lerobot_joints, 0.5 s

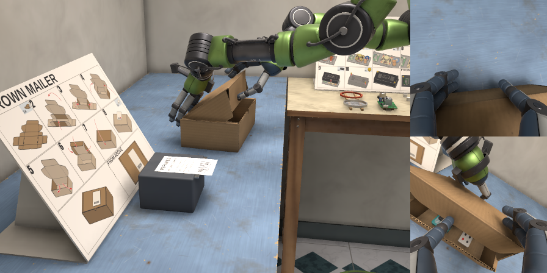R joints -17 -9 108 32 -68 42, 538 -35 946, 81 16 -56, 46 -77 44, 84, tips 0 -52 146, 12 49 147, -12 50 147. L joints -10 23 61 50 -65 67, 675 26 865, 43 -16 -89, -17 -98 9, 70, tips 0 44 146, 12 -43 147, -12 -43 147. Torso joints 722. Base. Camera 280 1172 1252, 26 -90 -35, -96 -28 -1
{"right_j1.pos": -17.2, "right_j2.pos": -9.2, "right_j3.pos": 108.0, "right_j4.pos": 32.4, "right_j5.pos": -67.5, "right_j6.pos": 42.5, "right_grip.pos": 67, "right_thumb_x.pos": 0.0, "right_thumb_y.pos": -52.4, "right_thumb_z.pos": 145.6, "right_index_x.pos": 11.5, "right_index_y.pos": 48.7, "right_index_z.pos": 146.6, "right_middle_x.pos": -11.5, "right_middle_y.pos": 49.6, "right_middle_z.pos": 146.5, "left_j1.pos": -10.1, "left_j2.pos": 22.9, "left_j3.pos": 60.7, "left_j4.pos": 50.4, "left_j5.pos": -65.2, "left_j6.pos": 66.9, "left_grip.pos": 55, "left_thumb_x.pos": 0.0, "left_thumb_y.pos": 43.9, "left_thumb_z.pos": 145.5, "left_index_x.pos": 11.5, "left_index_y.pos": -42.6, "left_index_z.pos": 146.7, "left_middle_x.pos": -11.5, "left_middle_y.pos": -42.8, "left_middle_z.pos": 146.5, "t1.pos": 722.1, "forward.pos": 0.0, "left.pos": 0.0, "turn_left.pos": 0.0}

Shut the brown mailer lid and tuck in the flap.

{"right_j1.pos": -17.9, "right_j2.pos": -10.9, "right_j3.pos": 107.1, "right_j4.pos": 32.6, "right_j5.pos": -63.6, "right_j6.pos": 40.6, "right_grip.pos": 67, "right_thumb_x.pos": 0.0, "right_thumb_y.pos": -51.1, "right_thumb_z.pos": 145.4, "right_index_x.pos": 11.5, "right_index_y.pos": 49.4, "right_index_z.pos": 146.5, "right_middle_x.pos": -11.5, "right_middle_y.pos": 49.2, "right_middle_z.pos": 146.2, "left_j1.pos": -10.1, "left_j2.pos": 22.8, "left_j3.pos": 60.8, "left_j4.pos": 50.4, "left_j5.pos": -65.3, "left_j6.pos": 66.8, "left_grip.pos": 56, "left_thumb_x.pos": 0.0, "left_thumb_y.pos": 45.0, "left_thumb_z.pos": 144.7, "left_index_x.pos": 11.5, "left_index_y.pos": -42.9, "left_index_z.pos": 146.8, "left_middle_x.pos": -11.5, "left_middle_y.pos": -43.1, "left_middle_z.pos": 146.5, "t1.pos": 722.1, "forward.pos": -0.1, "left.pos": 0.0, "turn_left.pos": 0.0}
